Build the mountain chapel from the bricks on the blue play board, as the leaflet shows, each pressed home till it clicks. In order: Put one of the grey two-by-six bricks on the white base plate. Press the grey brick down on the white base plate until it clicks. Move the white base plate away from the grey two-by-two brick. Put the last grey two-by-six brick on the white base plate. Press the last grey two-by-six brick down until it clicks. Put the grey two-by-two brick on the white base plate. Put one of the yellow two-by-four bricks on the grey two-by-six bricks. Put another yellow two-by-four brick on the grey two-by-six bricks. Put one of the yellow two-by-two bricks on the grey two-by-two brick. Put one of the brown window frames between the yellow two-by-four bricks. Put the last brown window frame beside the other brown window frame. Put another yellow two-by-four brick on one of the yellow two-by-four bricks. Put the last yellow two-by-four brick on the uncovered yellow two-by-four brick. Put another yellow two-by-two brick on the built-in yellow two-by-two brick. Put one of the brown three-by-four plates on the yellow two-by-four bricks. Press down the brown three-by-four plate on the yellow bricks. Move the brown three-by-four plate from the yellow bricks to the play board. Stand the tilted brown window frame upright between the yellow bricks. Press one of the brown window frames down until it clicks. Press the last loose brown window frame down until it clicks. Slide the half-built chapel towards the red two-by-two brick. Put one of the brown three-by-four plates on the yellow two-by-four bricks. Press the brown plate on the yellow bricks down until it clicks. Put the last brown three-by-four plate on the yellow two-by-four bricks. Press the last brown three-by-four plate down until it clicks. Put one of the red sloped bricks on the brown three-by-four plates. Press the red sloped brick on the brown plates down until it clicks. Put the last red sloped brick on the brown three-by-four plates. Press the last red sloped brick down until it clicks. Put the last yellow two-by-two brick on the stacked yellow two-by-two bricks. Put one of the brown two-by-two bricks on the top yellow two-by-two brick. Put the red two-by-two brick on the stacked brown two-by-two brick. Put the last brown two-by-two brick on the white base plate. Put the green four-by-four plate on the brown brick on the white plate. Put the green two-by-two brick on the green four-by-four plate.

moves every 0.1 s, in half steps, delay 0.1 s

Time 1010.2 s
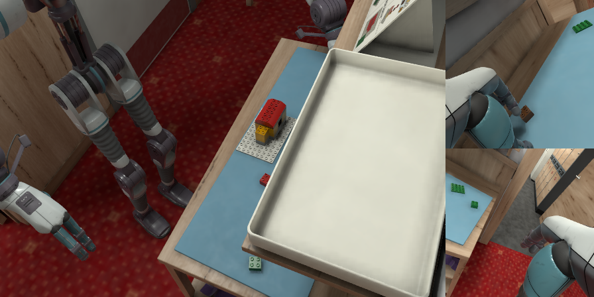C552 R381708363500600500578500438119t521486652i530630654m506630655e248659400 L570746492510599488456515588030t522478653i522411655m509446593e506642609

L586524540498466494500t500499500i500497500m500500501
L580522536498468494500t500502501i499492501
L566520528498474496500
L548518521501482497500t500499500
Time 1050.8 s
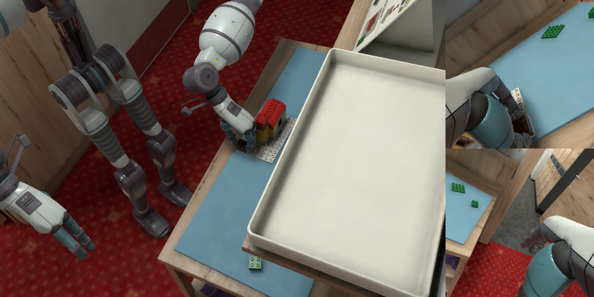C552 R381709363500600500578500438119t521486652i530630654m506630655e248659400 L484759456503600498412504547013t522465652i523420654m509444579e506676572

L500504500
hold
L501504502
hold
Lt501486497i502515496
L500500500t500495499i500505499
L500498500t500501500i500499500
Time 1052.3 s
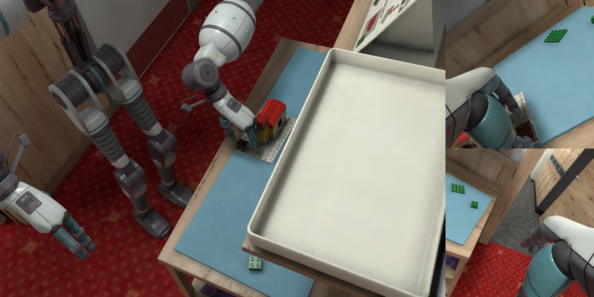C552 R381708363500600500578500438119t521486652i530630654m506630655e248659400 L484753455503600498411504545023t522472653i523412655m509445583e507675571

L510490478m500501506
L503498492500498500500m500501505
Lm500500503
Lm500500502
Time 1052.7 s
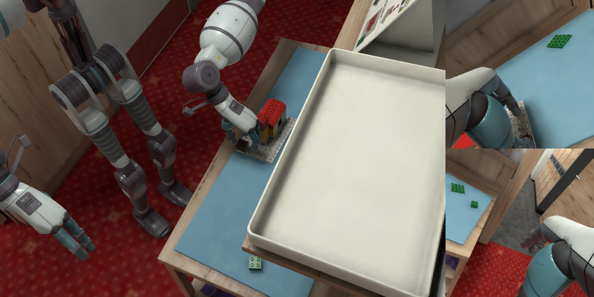C552 R381708363500600500578500438119t521486652i530630654m506630655e248659400 L486751451502600498409503542025t522474653i522411655m509446591e507674566

hold
hold
hold
L499502503
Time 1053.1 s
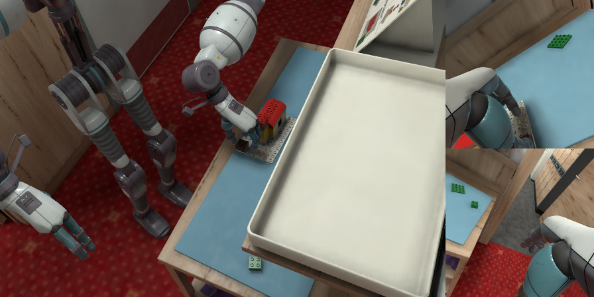C552 R381708363500600500578500438119t521486652i530630654m506630655e248659400 L486751451502600498409503542025t522474653i522411655m509446593e507674566

hold
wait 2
Li500499500
Lt500504501i499494501
Lt500516503i499481502
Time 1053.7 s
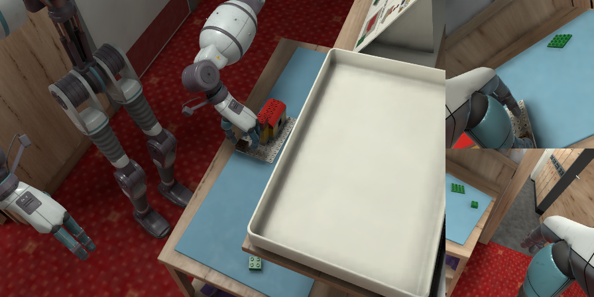C552 R381708363500600500578500438119t521486652i530630654m506630655e248659400 L486751451502600498409503542025t522474653i522411655m509446593e507675567

Lt500529501i499471500
Lt500532498i500472498
Lt500524496i500479496
hold
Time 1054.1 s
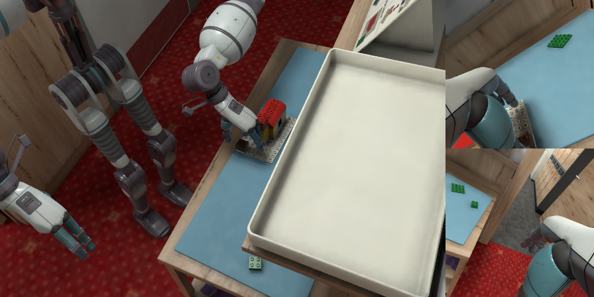C552 R381708363500600500578500438119t521486652i530630654m506630655e248659400 L486751451502600498409503542066t521501654i521382655m509446593e507675567

hold
Lt500502500
hold
L502500495t500490502i500509502
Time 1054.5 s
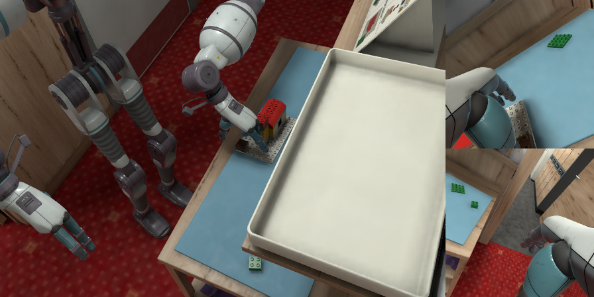C552 R381708363500600500578500438119t521486652i530630654m506630655e248659400 L486751451502600498409503542085t521514652i521371653m509446593e507675567

L509498479500496500500t500486502i500513502
L515498459500492500500t500485501i500514502
L524500438501488502500t500489500i500511500e500510437
L530502422501484502500t500491500i500511500e497510421
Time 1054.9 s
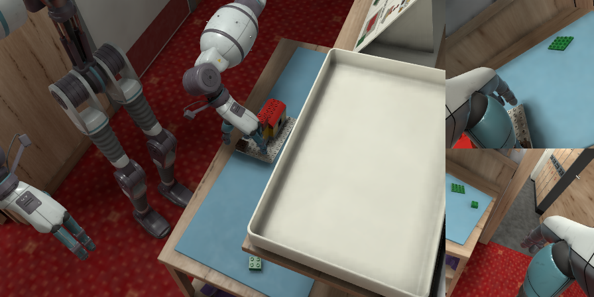C552 R381708363500600500578500438119t521486652i530630654m506630655e248659400 L487751447502600498408503539066t521501654i521383655m509446593e507676563

L534502412502482499500t500491499i500510498e490512411
L535502407500482500500t500496500i500504500e484512407
L534502405500482500500t500497500i500503499e482512406
L536504405500482500500t500498500i500502500e479510405
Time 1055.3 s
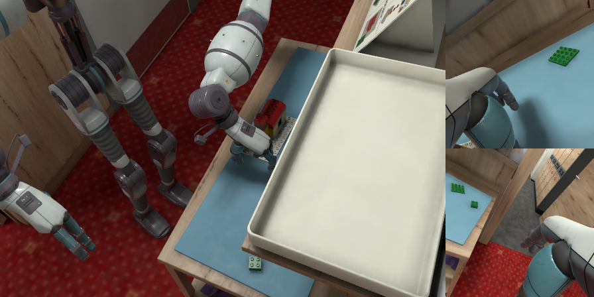C552 R381708363500600500578500438119t521486652i530630654m506630655e248659400 L495751426501600499403501525049t521490653i521395654m509446593e504679539

L536502405500482500500t500494500i501508499m500500499e475506404
L538502406499482498500t500499500i500500499m500500501e472502403
L536502405499480498500t499500499i500498500m500500501e468500403
L535502407499480498500t497501499e463498403
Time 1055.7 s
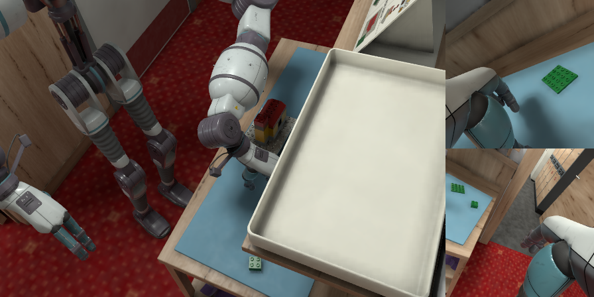C552 R382708363500600500578500438119t521486652i530630654m506630655e248659400 L502752408500600500401500513043t521486653i522401653m509446592e500679523

L534500410499482498500t498500499e460494406
L531502420499486498500e459492413
L525504435499488498500t501500500m500500499e463492429
L518504455499490498500
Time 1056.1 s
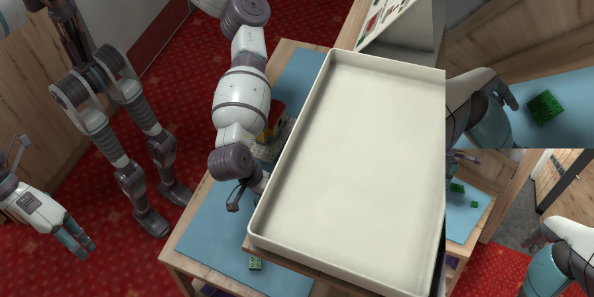C552 R381708363500600500578500438119t521486652i530630654m506630655e248659400 L510753388499600501400499499046t519487652i521397653m509446593e490677499

L509504479
hold
hold
hold
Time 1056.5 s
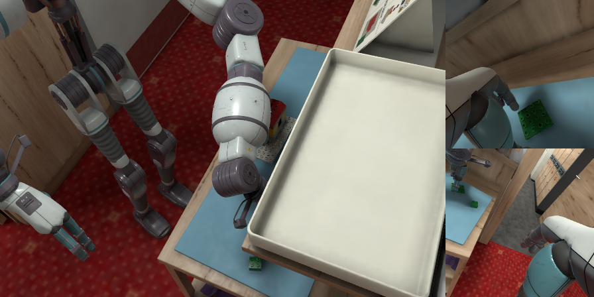C552 R381708363500600500578500438119t521486652i530630654m506630655e248659400 L511753383499600501400499496046t520487652i521397653m509446593e488677495

L515508489497500499500
L526516480
L528524475
L527528478
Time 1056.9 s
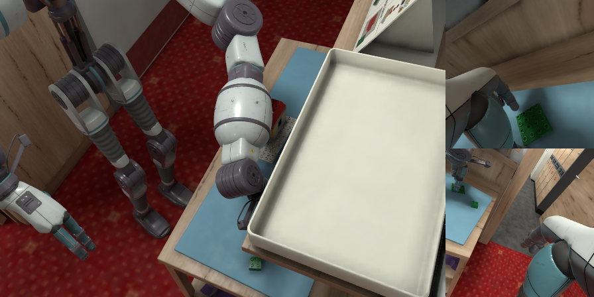C552 R381708363500600500578500438119t521486652i530630654m506630655e248659400 L515755381500600500400500496046t520487652i521397653m509446593e486677494

L516530487
L505528496
L500518500
hold
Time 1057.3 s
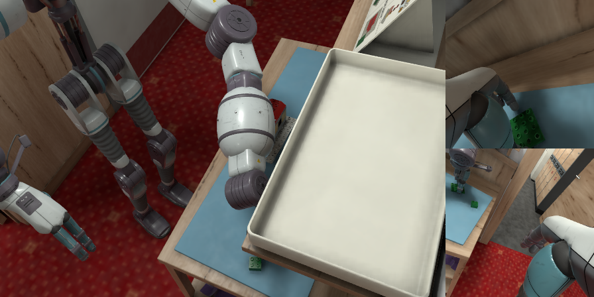C552 R381708363500600500578500438119t521486652i530630654m506630655e248659400 L518761378500600500400500496046t520487652i521397653m509446593e482678489

hold
hold
L498512501t501500499i500502497
L496524502500498500500t502496494i501505491
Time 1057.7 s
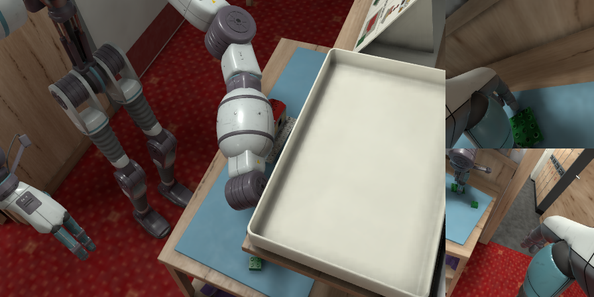C552 R381708363500600500578500438119t521486652i530630654m506630655e248659400 L518762378500600500400500496046t520487652i521397653m509446593e482679489

L497528503t503492486i502508486
L499528503t505489483i503508486
Lt504489487i502509491e498500496
L506508498t501496498i500502501
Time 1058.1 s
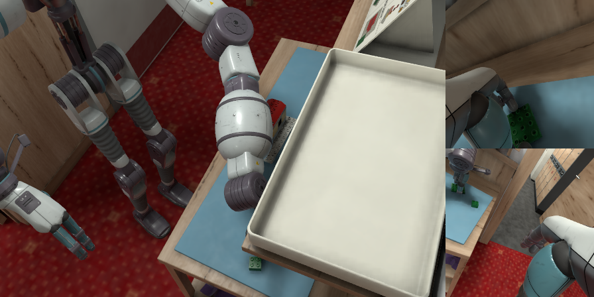C552 R381709363500600500578500438119t521486652i530630654m506630655e248659400 L517765379499600500400499495034t523480637i524405638m509446593e481680489

Lt500496501i500504503m500500498
L503504501m500500497
Lt499496500m500500497
L501504502i500504500m500500498
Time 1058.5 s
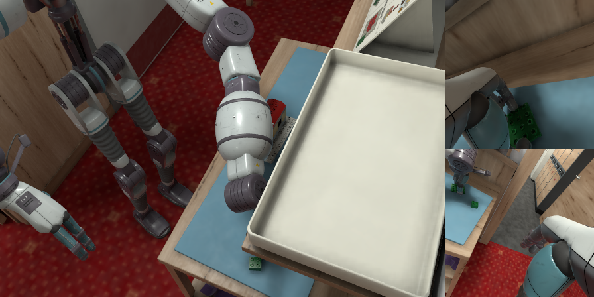C552 R381708363500600500578500438119t521486652i530630654m506630655e248659400 L518765378500600499400500495033t524479638i523405640m509446591e481680489

L498490510500502500500
L493476520500506500500
L480470545500512500500
L467472570501516502500t500496499i501505499m500500499e557502589
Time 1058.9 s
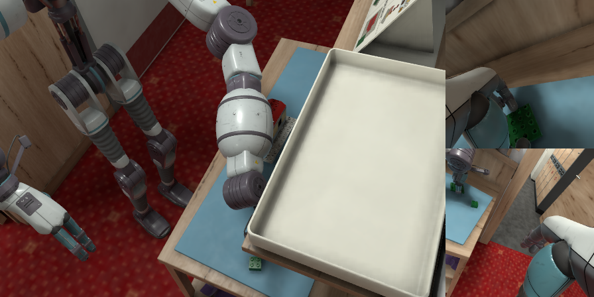C552 R381709363500600500578500438119t521486652i530630654m506630655e248659400 L517763380501600500400501497033t523479638i523406640m509446589e484680492

L456484592501518502500e557506604
L453488598501520502500t500495499i501506498m500500498e552506608
L451492601501520502500e543504608
L450496602502520504500t500493499i501507498m500500498e538500605
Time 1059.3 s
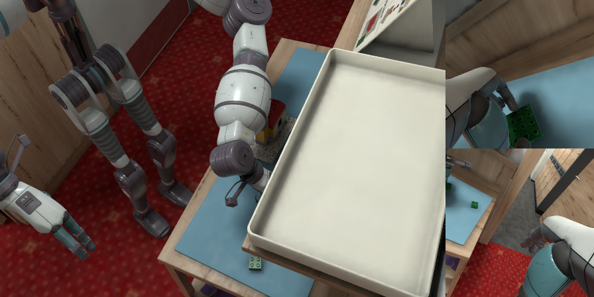C552 R381708363500600500578500438119t521486652i530630654m506630655e248659400 L508758398502600499401502510033t523479638i524406640m509446588e496681514

L450492602503520503500e534496601
L450492604503520503500t500491498i501509498m500500498e529494599
L450490604502520504500e525490600
L452488603501520502500e520486598
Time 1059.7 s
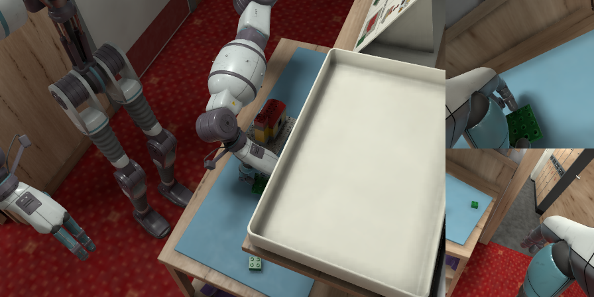C552 R381708363500600500578500438119t521486652i530630654m506630655e248659400 L497756419501600499403502525033t523479638i524406640m509446586e503680536

L450490603503520501500t500489498i501511497m500500499e516484595
L451490601503520503500e514482594
L455494593502520504500t501488497i502512496m500500498e509482587
L461498582501518502500e504484576
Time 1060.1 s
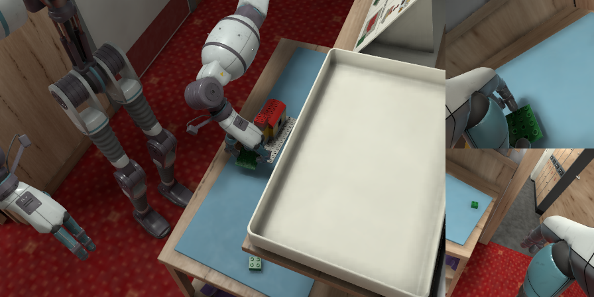C552 R381708363500600500578500438119t521486652i530630654m506630655e248659400 L486753444501600499409501541033t523479638i524406640m509446584e507676561

L472506562503512501500t501487497i502513496e500490556
L481510538501508502500e498494536
L490510517t500485497i502514496m500499499
hold
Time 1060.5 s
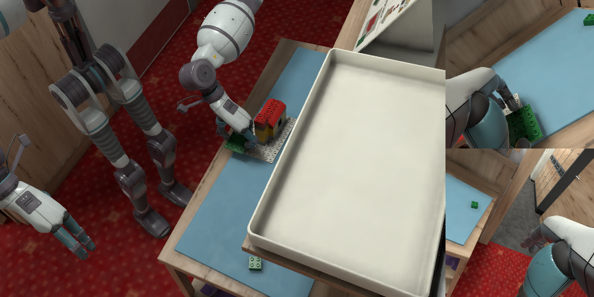C552 R381708363500600500578500438119t521486652i530630654m506630655e248659400 L480753455501600499412501548033t523479638i524406640m509446583e507675569

L500500500503500501500t500484496i502516495m500499498
hold
Lt501483496i502517495m500500498
L503500501498500501500
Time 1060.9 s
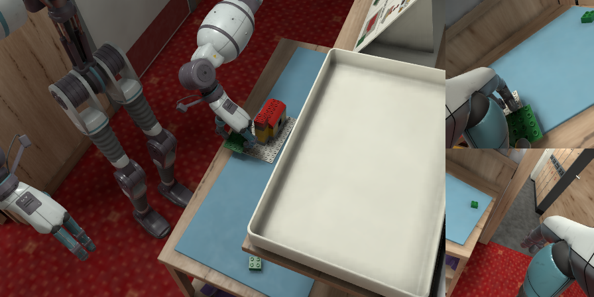C552 R381708363500600500578500438119t521486652i530630654m506630655e248659400 L480754455500600500413500549033t522479639i524406640m509444581e507675570

L508504503493500503500t502481495i503518494
L513508505488498507500
L515510509484498509500
L515508511486498508500
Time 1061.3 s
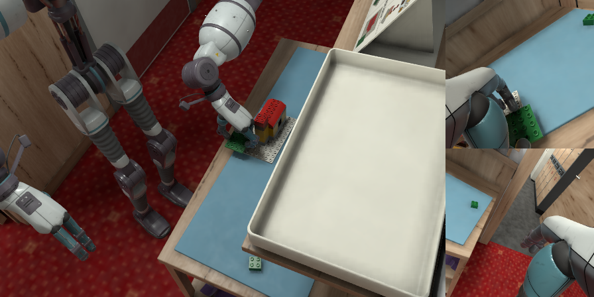C552 R381708363500600500578500438119t521486652i530630654m506630655e248659400 L481755456498600495412500548033t523479639i524406640m509445580e506674574

L511506506491498504500
L507506501
L502510499498500501500
L501510502
